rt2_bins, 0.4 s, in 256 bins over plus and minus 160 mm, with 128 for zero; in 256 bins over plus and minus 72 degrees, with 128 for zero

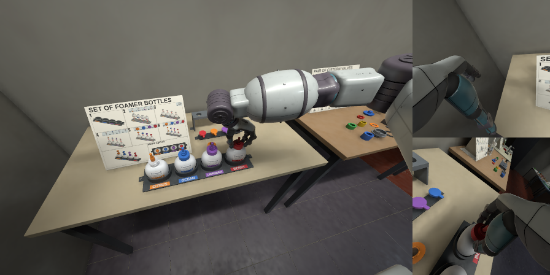R 603 -270 124, 0 0 -100, 6 -100 0, 43, tips 21 26 153, 34 90 155, 9 89 154. L 604 461 401, -1 0 -100, -73 -68 1, 119, tips 21 14 152, 30 -130 154, 6 -130 154. Base. Head -14 44. Camera 216 -20 576, 70 -18 -69, -25 -97 0

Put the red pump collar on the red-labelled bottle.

0 129 127 128 128 128 157 139 128 121 128 128 134 128 128 134 128 128 128 128 128 128 128 0 128 128 128 128 128 128 128 128 128 128 128 128 128 128
